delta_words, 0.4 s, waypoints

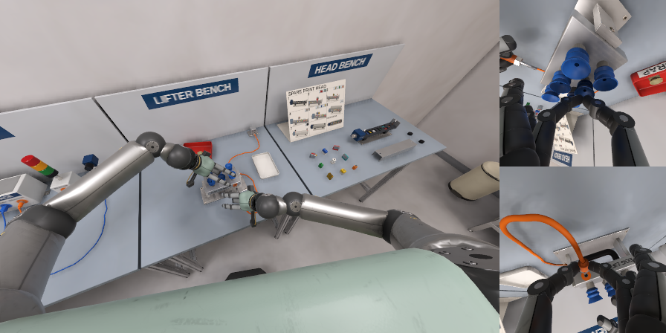R -38 660 337, -41 75 52, -91 -26 -33, 9, tips 0 -13 144, 23 77 145, 0 15 145, -23 77 145. L -148 592 437, 32 85 41, -79 0 61, 0, tips 0 8 144, 23 -90 139, 0 -6 146, -23 -87 142. Base. Camera 756, 0 79 61, 100 0 0

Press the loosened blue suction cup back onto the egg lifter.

R right 0 close 9t500515493i500500500m500475488r500500500 L right 4 down 2 away 8 tipaway 0 open 1t500470478i500503502m500542461r500497498 B500500500
